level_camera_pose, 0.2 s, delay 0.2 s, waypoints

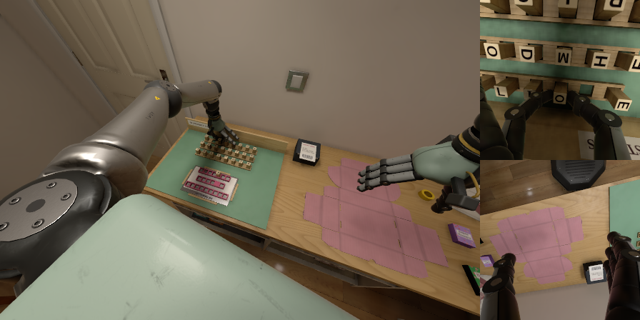R 366 338 162, 0 100 0, -88 0 47, 126, tips 0 -75 145, 23 74 147, 0 74 147, -23 74 147. L -118 662 653, 8 100 -3, -94 8 34, 15, tips 0 18 145, 23 -102 129, 0 -15 147, -23 -102 129. Base. Head 28 53. Camera 713, 0 80 60, 100 0 0
R592585291500600500412500547126t500500500i500500500m500500500r500500500 L471666413508600497406508534015t500500500i500500500m500500500r500500500 B500500500 E500500

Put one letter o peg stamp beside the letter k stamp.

R592585290500600500412500547126 L471665413508600497406508534000t500492496i500507505m500514493r500507505 B499501500 E498500
